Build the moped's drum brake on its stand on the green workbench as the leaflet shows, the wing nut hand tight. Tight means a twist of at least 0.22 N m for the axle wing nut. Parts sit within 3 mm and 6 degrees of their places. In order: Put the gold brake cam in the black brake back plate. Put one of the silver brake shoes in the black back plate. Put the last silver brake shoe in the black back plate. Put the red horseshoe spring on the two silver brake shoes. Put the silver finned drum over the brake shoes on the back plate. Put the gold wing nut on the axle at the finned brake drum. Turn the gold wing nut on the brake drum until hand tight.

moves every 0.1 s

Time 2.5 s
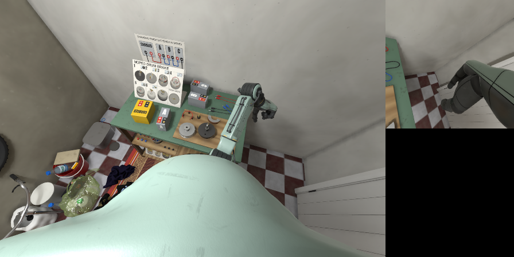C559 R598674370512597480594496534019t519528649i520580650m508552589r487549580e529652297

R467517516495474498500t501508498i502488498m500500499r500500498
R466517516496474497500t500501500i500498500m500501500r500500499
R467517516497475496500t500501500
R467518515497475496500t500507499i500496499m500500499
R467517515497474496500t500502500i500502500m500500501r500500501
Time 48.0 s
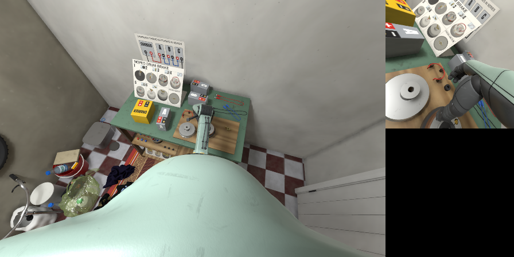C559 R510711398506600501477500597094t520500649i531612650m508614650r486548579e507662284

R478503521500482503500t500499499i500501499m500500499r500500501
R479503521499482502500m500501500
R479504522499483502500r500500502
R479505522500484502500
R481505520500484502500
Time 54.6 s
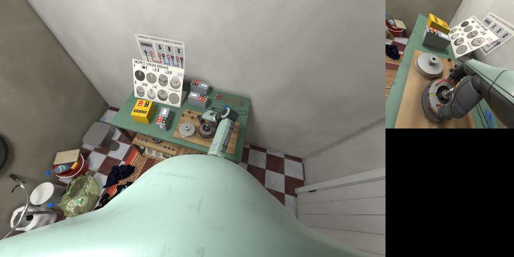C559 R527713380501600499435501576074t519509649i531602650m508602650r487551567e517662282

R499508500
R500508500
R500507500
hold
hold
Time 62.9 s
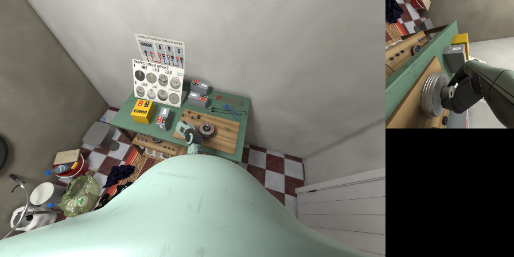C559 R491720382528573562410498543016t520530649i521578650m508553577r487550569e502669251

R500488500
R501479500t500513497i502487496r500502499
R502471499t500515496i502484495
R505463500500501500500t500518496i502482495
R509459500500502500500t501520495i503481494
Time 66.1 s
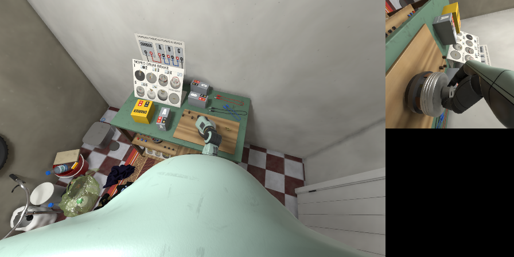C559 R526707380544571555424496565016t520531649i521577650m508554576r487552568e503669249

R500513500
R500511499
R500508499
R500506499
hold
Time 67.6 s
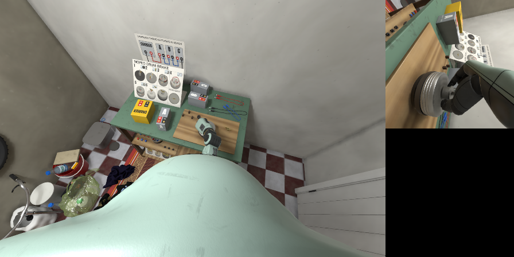C559 R527711380544571555424496565025t519524649i520584650m508553577r487551569e503669249

Rt500494500i500509500m500498509r500497508
Rt500498500i500504500m500500507r500499506
Rt500501500m500501505r500499504
Rr500500503
hold
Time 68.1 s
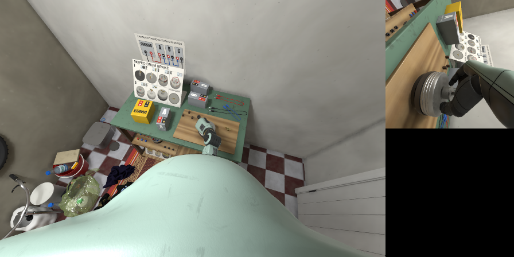C559 R526711380544571555424496565034t519519648i520593650m508553589r487548579e503669249

hold
R500496500
R500489500
R503486501499503501500
R508486502497508503500t500501500i500498500
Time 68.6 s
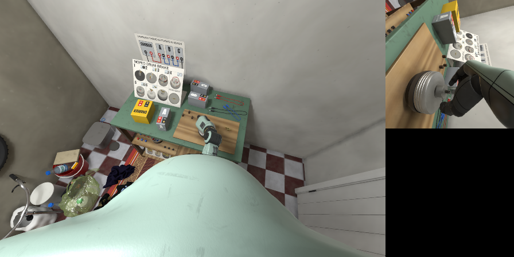C559 R528705380544572553426496568034t519520648i520593650m508553589r487549580e503669249

R515490504494514506500t500505500i500495500
R521495506492519508500t500508500
R525498507491523510500t500504500i500495500
R527499506492525512500t500503500i500495500
R529499506493525513500t500503500i500495500
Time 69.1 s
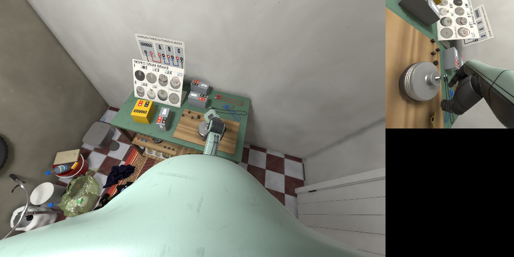C559 R540702381544587523460496591024t519526649i520586650m508553589r487549580e506668260

R529500506494525513500
R529501506495525513500t501500500
R530503505497525514500t500505499i501493499m500500499r500500499
R530504505498524514500t500501500i500499500m499500501r500500501
R530506504499524514500t500502500i500497500m499500500r500499500
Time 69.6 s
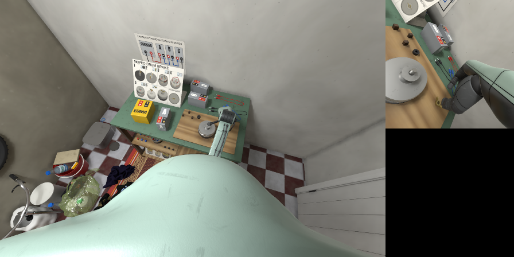C559 R556702383523597500506499600018t520530648i520580650m508553589r487549580e513665274

R530510503501525514500i500503500m500500501r500500501
R530516503502524513500i500502500
R526524503503521511500
R521531502504517509500
R511529501503510505500
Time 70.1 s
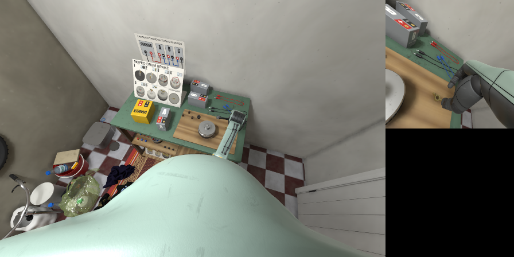C559 R569713385500600499545501590019t520530648i520583650m508553590r487549580e519662280

R503522500
R500514499
hold
R499503500500500500500
hold
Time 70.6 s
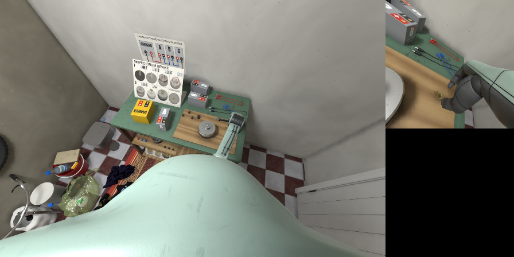C559 R569717385500600500546500589019t520530648i520583650m508553590r487549580e519662280

R500504501
R498510501500501500500
R496516502500503500500
R496522502500503500500
R497524501500502499500t500501500i500499500
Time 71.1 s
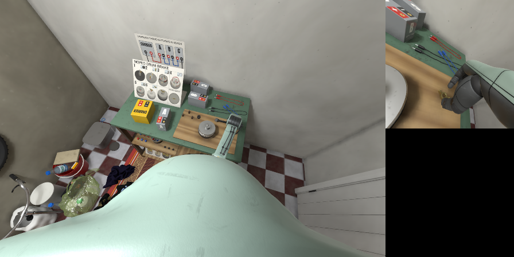C559 R568724386500600500549501587019t520530648i520583650m508553590r487549580e519662280

R499521500
R499516500500501500500t500505499i500495499m500500498r500500498
R500509500t500502500i500498500m499500500r500500499
Rt500502500i500498500
Rt500505499i501494499m500500498r500500498
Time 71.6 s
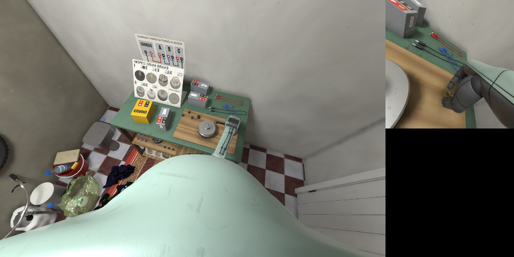C559 R568728386500600500550500587014t520533648i520580650m508553589r487549579e519662281

R499505499500500500500m500500496r500500496
Rt500507498i501491498
Rt501506499m500500496r500500497
Rt500505499i500494499m500500496r500500497
Rr500500497
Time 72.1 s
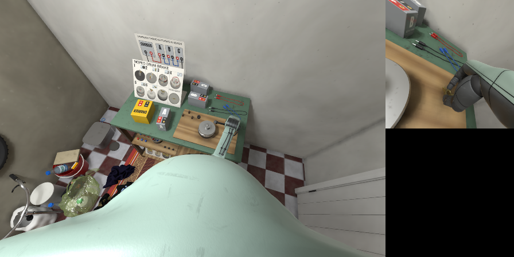C559 R568728386500600500550500587006t520539647i521575649m508553583r487549574e519662281

Rt500505499i501494499m500500496r500501497
Ri501493498m500500496r500501497
Rr500501497
R500504499t500506499m500500497r500501497
Rm500501497
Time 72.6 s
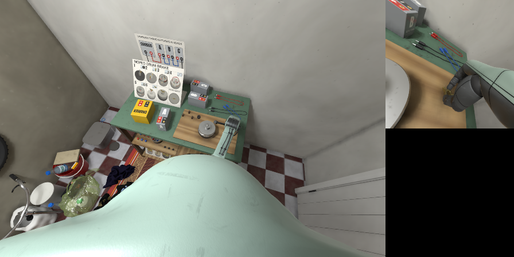C559 R568728386500600500550500587006t520539647i521574649m508553577r487550569e519662281

Rr500501498
R500503500r500502499
R500496500
R500488500t501504499i501494499
R499477500500499500500t500501500i500498500
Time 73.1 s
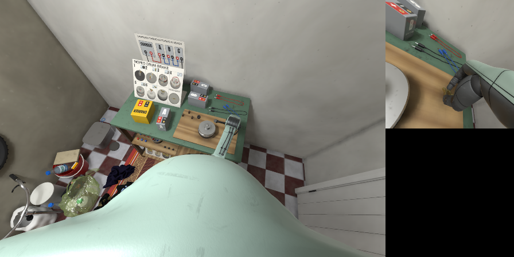C559 R568724385500600500550500587006t520539648i521574649m508554576r487552568e518662280

R498468500500498500500i500499500m500500502r500499502
R493460500500495500500m500499503
R488457499500491500500t500503499i500497499
R483461498499486501500t501504499i501496499m500500501
R478469498499483501500t501505499i501495499m500501499r500500499
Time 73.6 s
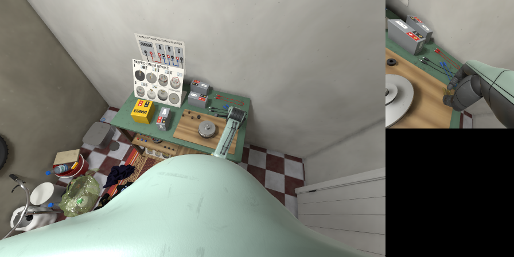C559 R562701385501600500534500594006t520539648i521575649m508553578r487551569e518663279

R476479498500482501500t501506499i501494499
R476487497500482501500t501507498i501493498m500501498
R476494497500482501500r500500499
R475498497499481501500t500505499i500494499
R475501497499481501500
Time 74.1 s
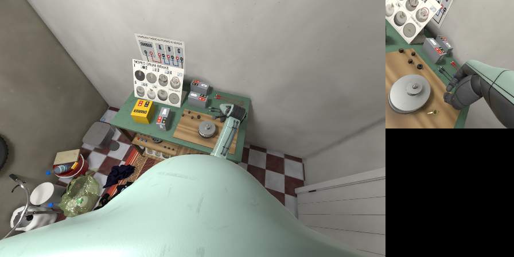C559 R548695383500600500500500600000t521546646i522567648m508554576r487551568e517663279

R476502498500482501500t499494503i499506503m500498514r500497512
R476504497500482501500t499497502i499504502
R476504497500482500500t499499502i499501502
R476504497500482500500t499504500i500496500
R476504497500482501500t500505500i501495500
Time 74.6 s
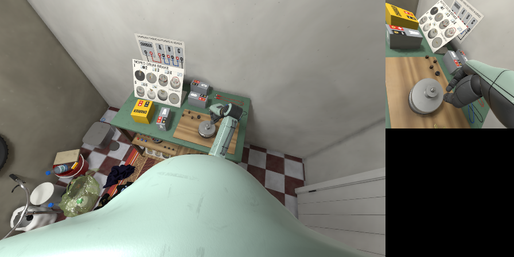C559 R535695382501600500466500594000t519544649i522569650m508552590r487548580e516663279

R478505497499483501500t500505500i501494500
R481507498499485501500t500504500
R487509499500490501500t500504500i500496500
R493511499500495500500t500504499i500495499m500500499r500500499
R497509499t501508497i501491497m500500497r500500497
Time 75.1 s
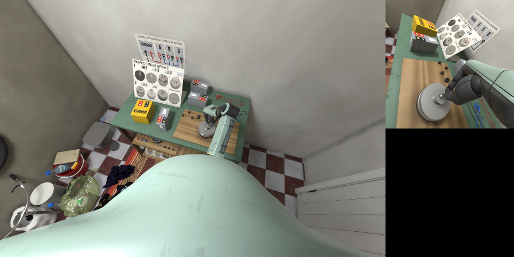C559 R527698380501600500448501585000t519549649i522564651m508552589r487548579e516663280

Rt501511497i502488496m500499496r500500496
R500503500500500501500t501511496i502488496m500500496
Rm500500496r500500496
Rm500500496
R501503500t501510497i502489496r500500497
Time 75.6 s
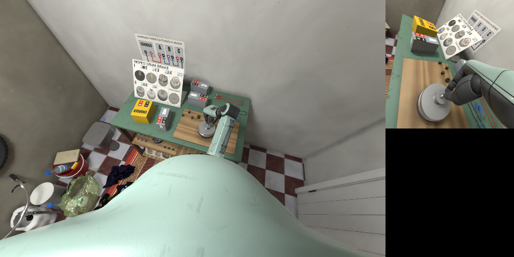C559 R527699380500600500448500585000t519549648i522563650m508552583r487548574e516663280

R507504498499500499500t501500499i500500499m500499500r500500501
R514505496498500499500t501482501i498521502m500500505r500500504
R523507493497500498500t501472501i498529501m500501507r500500506
R532509491496500497500t500470500i498527499r500500505
R537511489496501497500i499517498
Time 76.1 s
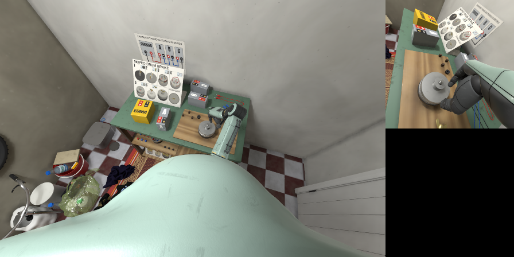C559 R539701377503600495448506585031t520521649i520590651m508552589r487548579e519662282

R540514488495501497500
R540518488495500497500
R538521488495500497500
R530524490495501497500
R522525494497501497500
